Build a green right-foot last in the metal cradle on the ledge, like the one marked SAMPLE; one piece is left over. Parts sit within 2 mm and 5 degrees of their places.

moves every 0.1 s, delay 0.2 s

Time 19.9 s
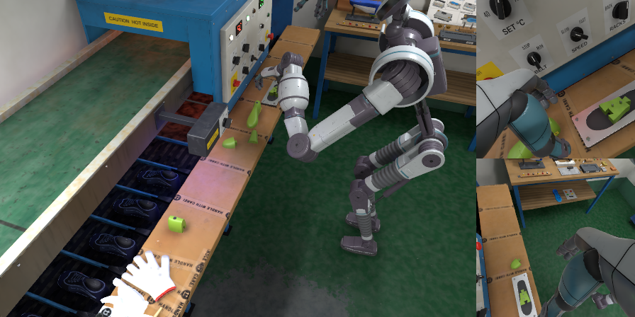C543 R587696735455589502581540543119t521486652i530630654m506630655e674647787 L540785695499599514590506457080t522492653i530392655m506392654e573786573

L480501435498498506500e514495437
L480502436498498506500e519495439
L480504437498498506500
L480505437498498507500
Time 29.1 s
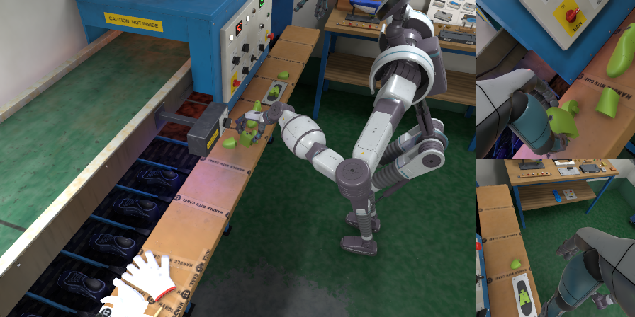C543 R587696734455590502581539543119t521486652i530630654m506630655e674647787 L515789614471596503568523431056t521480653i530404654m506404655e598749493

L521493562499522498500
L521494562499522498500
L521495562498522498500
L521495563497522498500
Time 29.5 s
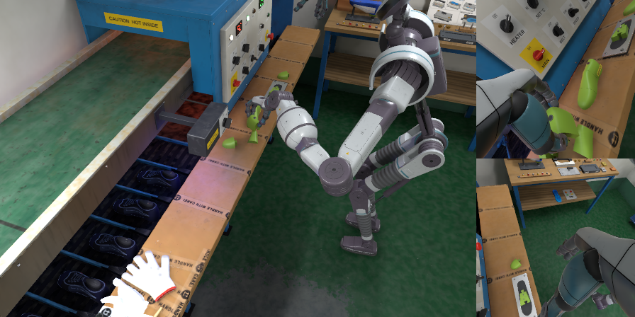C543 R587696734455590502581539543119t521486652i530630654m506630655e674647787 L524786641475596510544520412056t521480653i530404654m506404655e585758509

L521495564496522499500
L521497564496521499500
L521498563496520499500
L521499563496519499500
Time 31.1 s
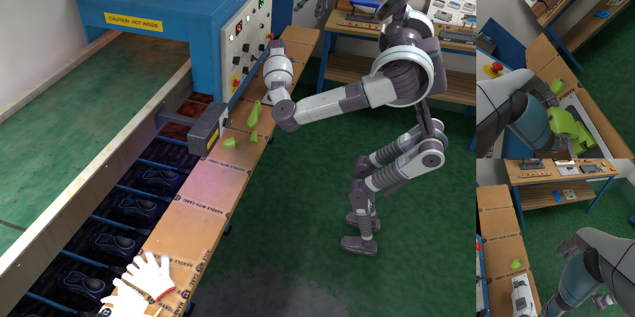C543 R587696735455590502581539543119t521486652i530630654m506630655e674647787 L557789743484599505464499407056t521480653i530404654m506404655e556760609

L504505513e504502510
hold
hold
hold
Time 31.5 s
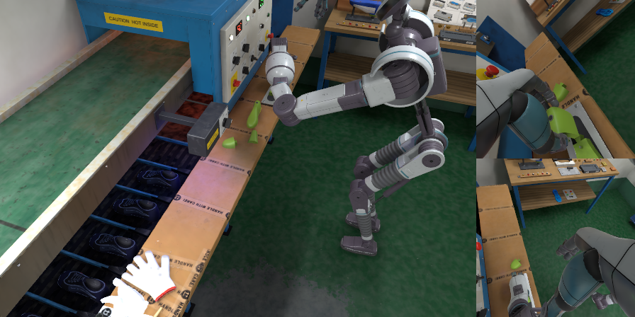C543 R587696735455589502581539543119t521486652i530630654m506630655e674647787 L560792751484599505465499406056t521480653i530404654m506404655e558761615

L500506500
L500511501
L500510500
hold
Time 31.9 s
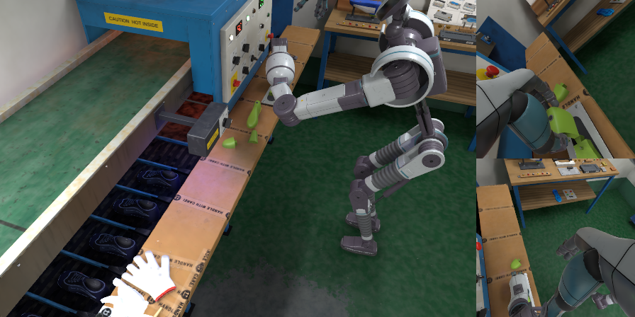C543 R587696734455589502581540543119t521486652i530630654m506630655e674647787 L560793751484599505465499406056t521480653i530404654m506404655e559762614

hold
hold
L500501499501500500500
L500504498501500499500
L500505497501501499500
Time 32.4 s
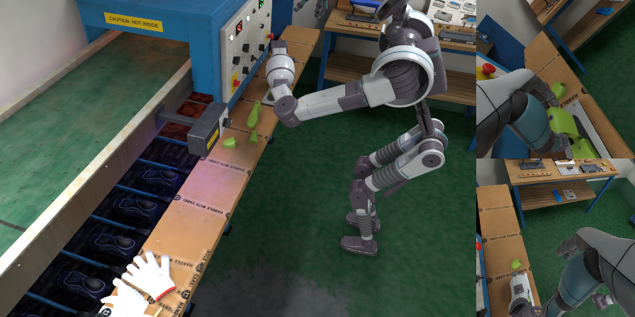C543 R587696734455589502581540543119t521486652i530630654m506630655e674647787 L560795751484599506465500406056t521480653i530404654m506404655e559763614

L500504497
L500502498
hold
hold
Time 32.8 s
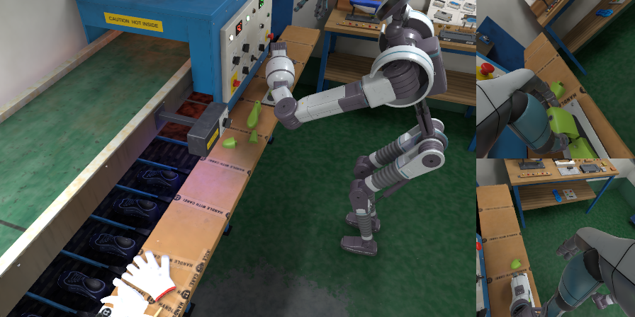C543 R587696734455589502581540543119t521486652i530630654m506630655e674647787 L560797750485599507464501407056t521480653i530404654m506404655e559764612

L500500500
L500501500
L500504500
L500505500
L500504500
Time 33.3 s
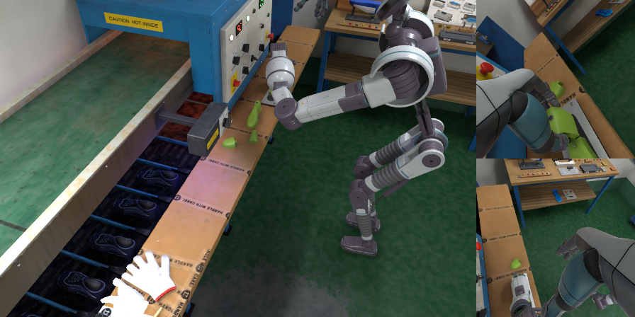C543 R587696735455589502581540543119t521486652i530630654m506630655e674647787 L560797750485599507464501407056t521480653i530404654m506404655e559765612

L500501500
hold
hold
L500502500
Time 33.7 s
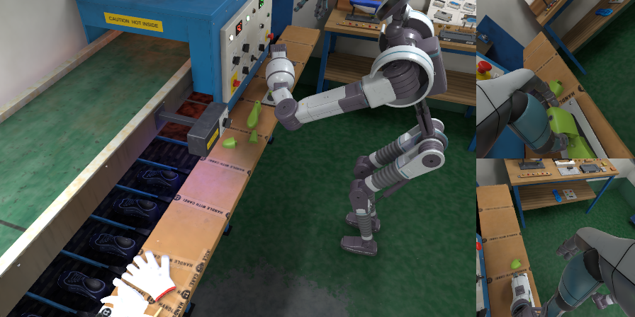C543 R587696735455589502581540543119t521486652i530630654m506630655e674647787 L560799750485599507464501407056t521480653i530404654m506404655e560765612

L500505500
L500506500
L500506500
L500506500
L500506500
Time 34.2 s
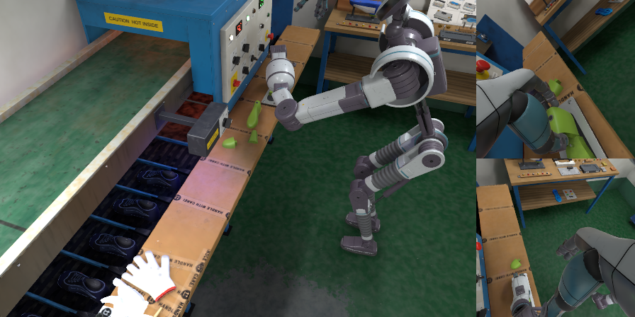C543 R587696735455589502581540543119t521486652i530630654m506630655e674647787 L560800750485599507464501407056t521480653i530404654m506404655e560766612

L500505500
L500504500
hold
hold
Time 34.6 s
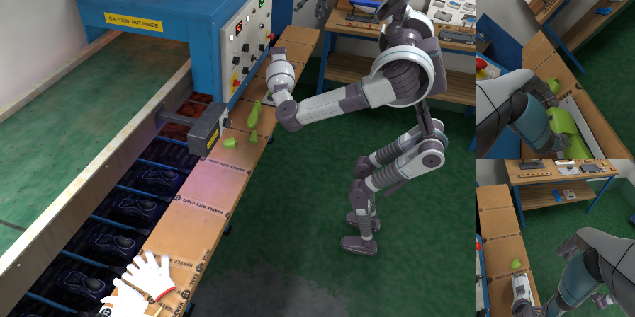C543 R587696735455589502581540543119t521486652i530630654m506630655e674647787 L560803750485599507464501407056t521480653i530404654m506404655e561767612

Lt501494500i500504500m500503500
Lt500501500i500501500m500501500
L500500499i500499500m500499500
L499499499
L499498500t500501500i500499500m500499500
L500496500i500499500m500499500
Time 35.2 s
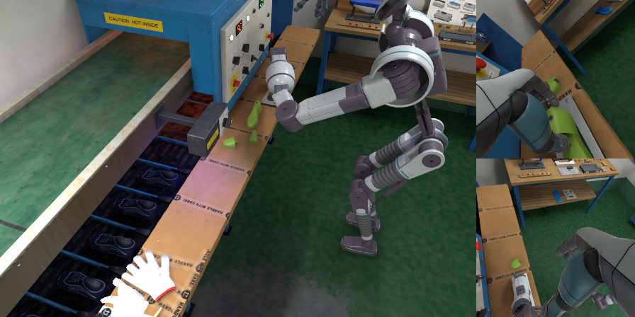C543 R587696735455589502581540543119t521486652i530630654m506630655e674647787 L560803750485599507464501407059t521482653i530403655m505403655e561767611

L500489500t500505500i500495500m500495500
L499481498t500507500i500492500m500492500
L493473487501499500500m500492500
L486472473501497500500
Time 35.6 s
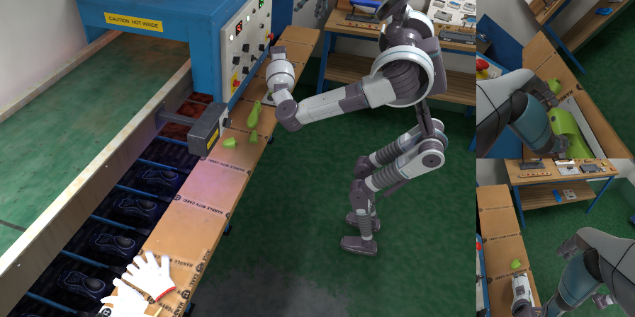C543 R587696735455589502581540543119t521486652i530630654m506630655e674647787 L559798749484599507464501407068t521486653i530398655m505398655e560765612

L477480459503496499500e489496457
L473491451505496499500e493503445
L471498447507495499500e499509438
L472500447508495499500e505510436
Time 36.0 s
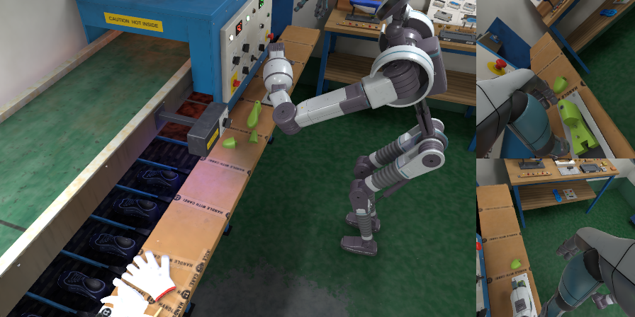C543 R587696735455589502581540543119t521486652i530630654m506630655e674647787 L551790734484598511469505405075t521489653i530395655m505394655e556764595

L472500448509494500500e508509436
L472500448509494500500
L472502448507494500500
L472501448506493501500
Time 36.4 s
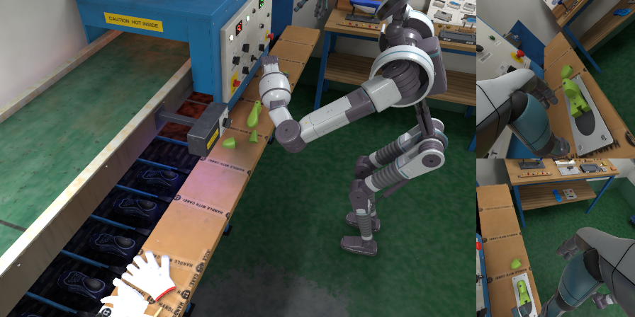C543 R587696735455589502581540543119t521486652i530630654m506630655e674647787 L540790713483596522477518404075t521490653i530395655m505394655e559768568

L473502449504493502500
L473501449501492502500
L472500450499492502500
L473500451497492503500
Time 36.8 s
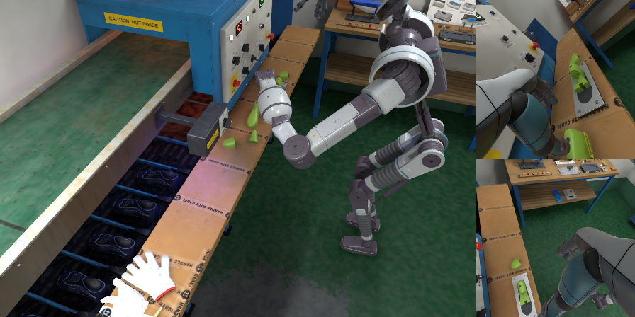C543 R587696734455589502581540543119t521486652i530630654m506630655e674647787 L528790691478594526486524404075t521490653i530395655m505394655e565768546

L472501451494491503500e507482465
L472500451493491503500e505480469
L472499451492491502500e504481472
L473501451491492502500e505483475
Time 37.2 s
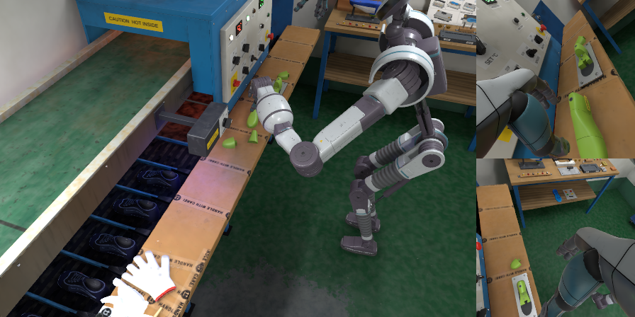C543 R587696734455589502581540543119t521486652i530630654m506630655e674647787 L516790670472594517498517402075t521490653i530395655m505394655e569761531

L472500452491492502500e505482477
L473502452492492502500
L473505451494492501500
L473507451495493501500
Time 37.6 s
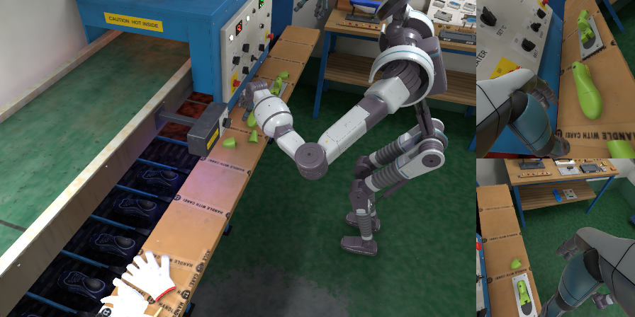C543 R587696735455589502581540543119t521486652i530630654m506630655e674647787 L505790648468595502509506401075t521490653i530395655m505394655e572754521

L474510454496495501500
L477513460497496501500
L483517470499497501500
L490518481499498501500
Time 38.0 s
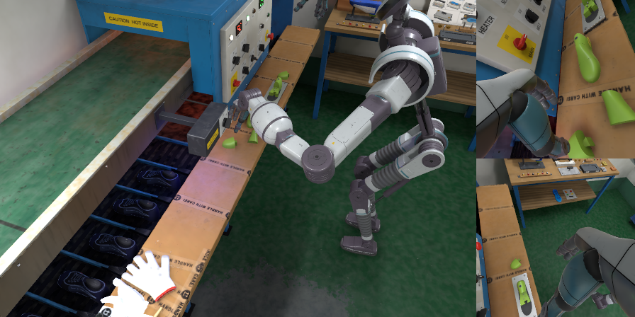C543 R587696734455589502581540543119t521486652i530630654m506630655e674647787 L494794629467594495517500401075t521490653i530395655m505394655e576750512

L496512491
hold
L500500500
hold
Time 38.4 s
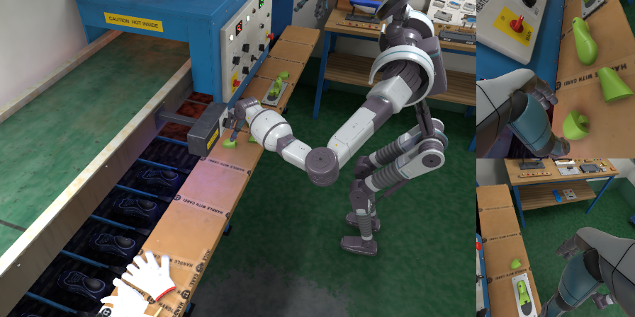C543 R587696734455589502581540543119t521486652i530630654m506630655e674647787 L491799623467594493519500402075t521490653i530395655m505394655e578750510

L500502500t500497500i500502500m500502500
L501509500i500501500m500501499
L503518500500499500500t501493500i500504500m500502499
L502521499t500499500i499500500e503504499
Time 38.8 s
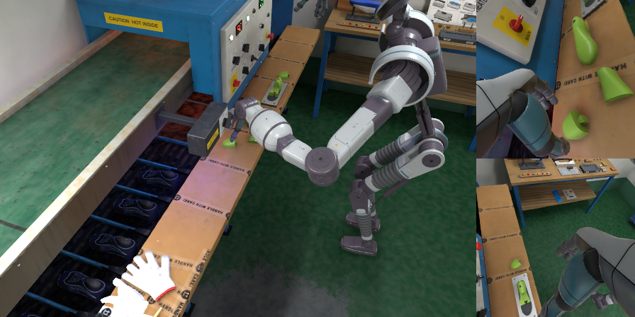C543 R587696734455589502581540543119t521486652i530630654m506630655e674647787 L491800623466594493519500402072t521488653i530396655m505395655e578751510

L501519500t500496500i500503500m500502500
L500517500t500502500i500499500
L501516500t500502500i501500500
L500513500i500499500
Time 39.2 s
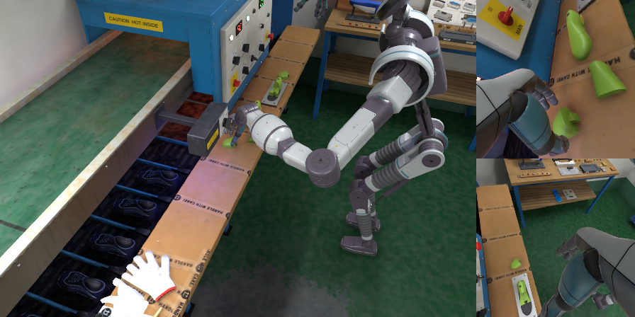C543 R587696734455589502581540543119t521486652i530630654m506630655e674647787 L492809623467594493520500402066t521484653i530398655m505397654e579753510

L500511500
hold
L500502500
hold
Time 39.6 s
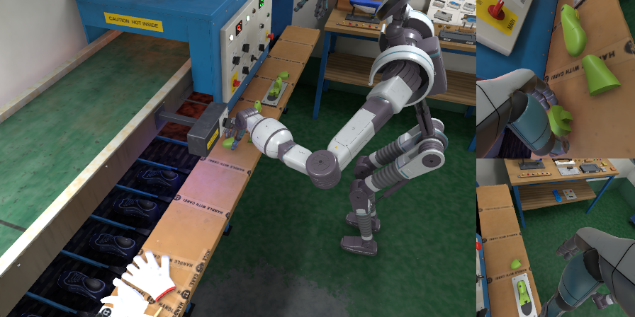C543 R587696734455589502581540543119t521486652i530630654m506630655e674647787 L492813623466594493520500402069t521486653i530397655m505397654e580754511

hold
Lt500496500i500503500m500503500
Lt500495500i500505500m500505500
Lt500495500
Lt500496500i500505500m500505500
Lt500496500i500505500m500505500
Li500505500m500505500
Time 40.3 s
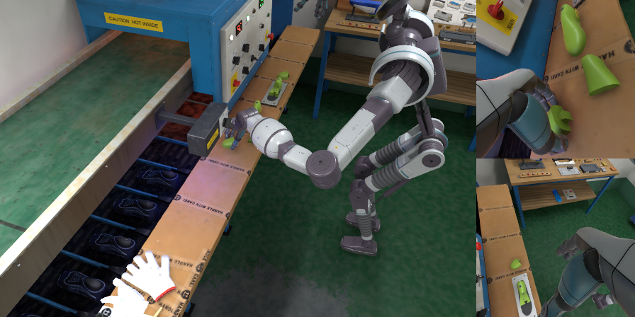C543 R587696735455589502581540543119t521486652i530630654m506630655e674647787 L492813623466594493520500402060t521482653i530401655m505402654e580754511

Lt500496500i500505500m500505500
Lt500501500i500505500m500505500
Li501500500m500504500
Lt500499500i500501500m500499500
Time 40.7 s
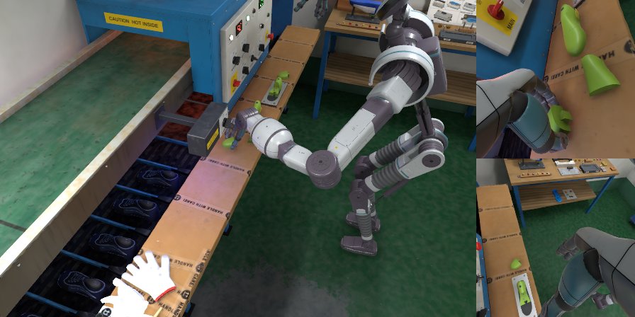C543 R587696735455589502581540543119t521486652i530630654m506630655e674647787 L492813623466594493520500402052t521479653i530405655m506408654e580754511

Lt500492499i500503499m500499500
Lt501488498i500506499m500501499
Lt501487498i500508499m500504499
hold
L500495500i500509499
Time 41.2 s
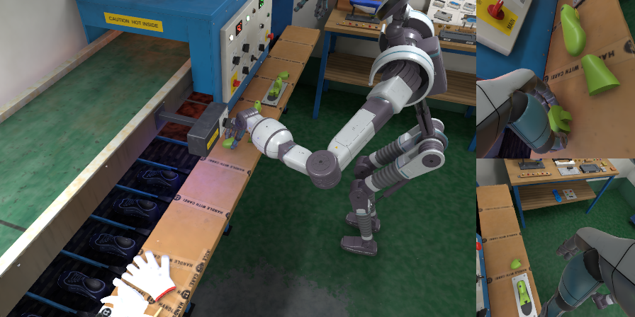C543 R587696734455589502581540543119t521486652i530630654m506630655e674647787 L492813623466594493520500402050t521478653i530406654m505409654e580754511

L500484500
L502478498500496500500
L506482495500490500500
L509490493500485500500
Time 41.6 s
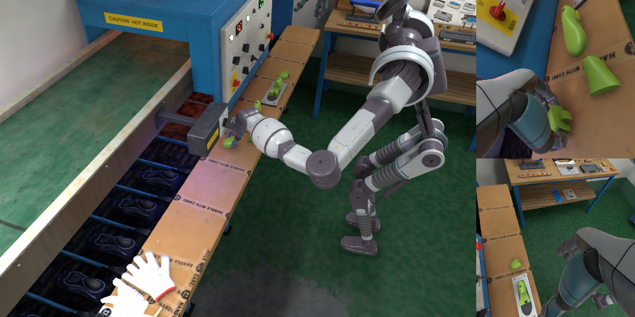C543 R587696734455590502581539543119t521486652i530630654m506630655e674647787 L492809623466594493520500402049t521478653i530406655m505409654e580753510

L509494493500482500500
L509498493500481500500
L508500494500480501500
L507500494500480501500
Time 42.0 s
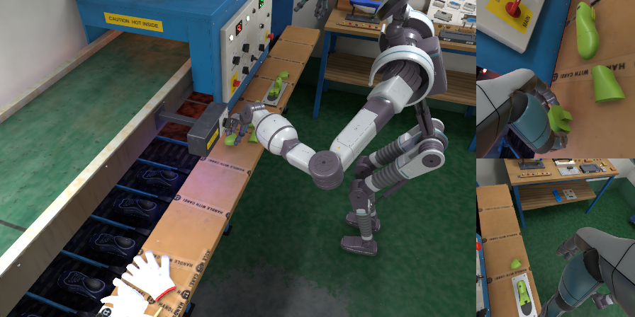C543 R587696734455589502581540543119t521486652i530630654m506630655e674647787 L496805620469594486542500409049t521478653i530406655m505409654e583753507

L507500494499481500500
L507500494499481500500
L506501494499481500500e499509506
L507502495499480500500e498509508
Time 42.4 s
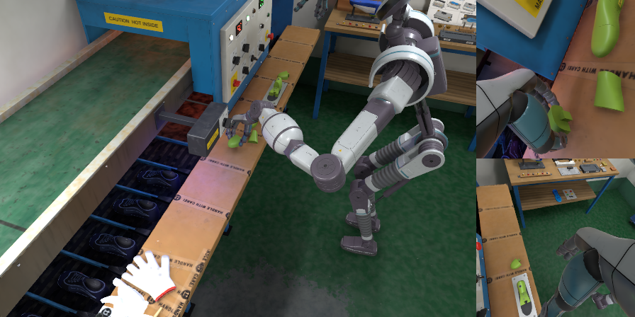C543 R587696734455589502581540543119t521486652i530630654m506630655e674647787 L499805617475594478566500425049t521478653i530406655m505409654e584758508

L507502494499480500500e499511509
L507501494499482500500
L507504494499484500500
L506504495499486500500
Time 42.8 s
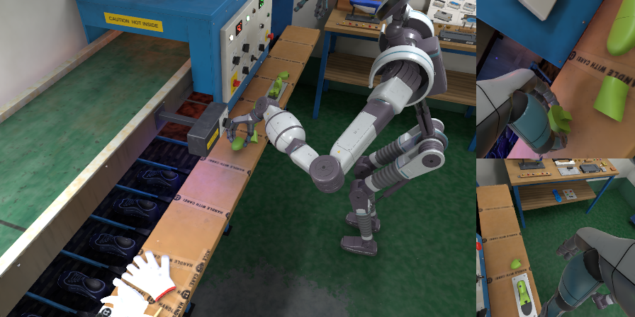C543 R587696735455589502581540543119t521486652i530630654m506630655e674647787 L502806614482594472584500446049t521478653i530406655m505409654e584762512

L505504495499488500500
L504507496499492500500
L503512498499496500500
L502514499
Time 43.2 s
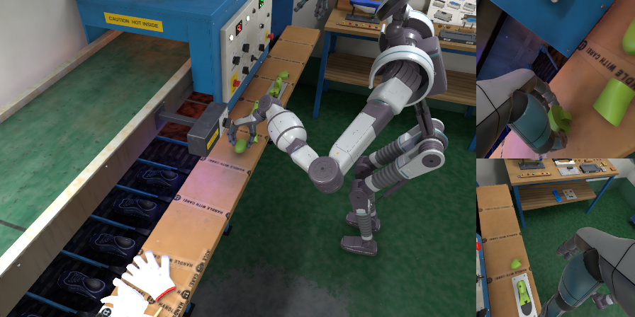C543 R587696734455589502581540543119t521486652i530630654m506630655e674647787 L505807612488594469593500464049t521478653i530406655m505409654e585766514

L501513499
L500509499
L500505500
hold
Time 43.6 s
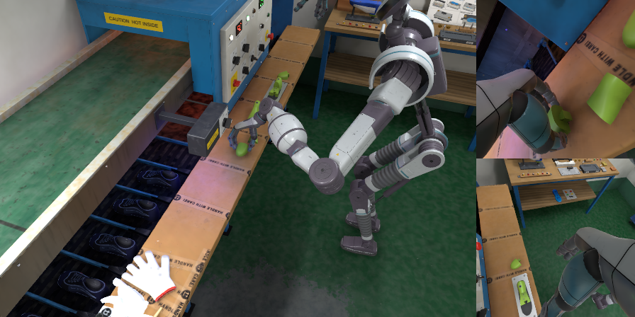C543 R587696734455589502581540543119t521486652i530630654m506630655e674647787 L505813611488594468594500466049t521478653i530406655m505409654e586768515

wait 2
L500501500t501494500i500504500m500502500
L500500500t500499500i501500500m500499500
Lt500501500i500499500
L500499500i500499500m500499500
L500498500t500501500i500499500m500499500
L500496500i500499500m500498500
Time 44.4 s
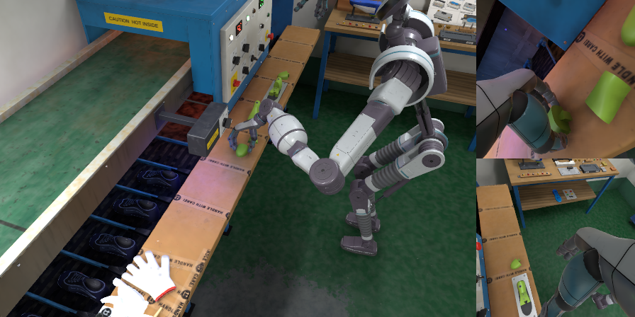C543 R587696735455589502581540543119t521486652i530630654m506630655e674647787 L505813611488594468594500465052t521479653i530405655m505408654e586768515

L500490500t500505500i500495500m500495500
L500483500501500500500t500508500i500492500m500490500
L500478499505500498500t500509500i500491500m500489500
L499478498510500496500t500505500i500495500e501486487
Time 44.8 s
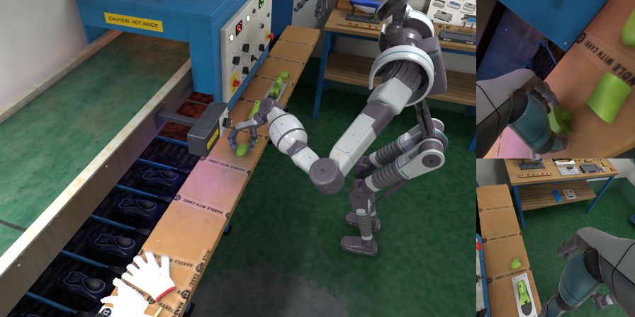C543 R587696734455589502581540543119t521486652i530630654m506630655e674647787 L505810611488594468594500465059t521482653i530402655m505404654e585766514

L499483497514500495500
L499488496517500494500
L499491496518500493500
L498491496518500493500
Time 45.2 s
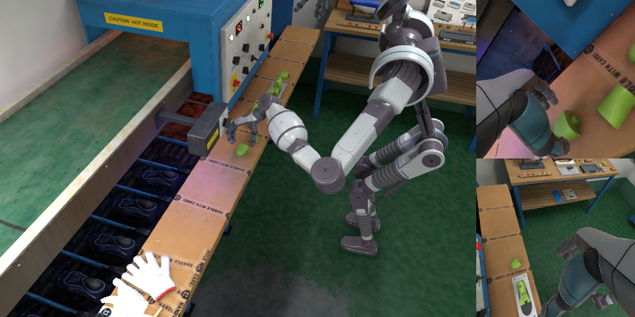C543 R587696735455589502581540543119t521486652i530630654m506630655e674647787 L506802611493598482594500465073t521489653i530395655m505395654e588761508

L498491497517500493500
L499493496516500494500
L500499497512500496500
L500504497508500498500
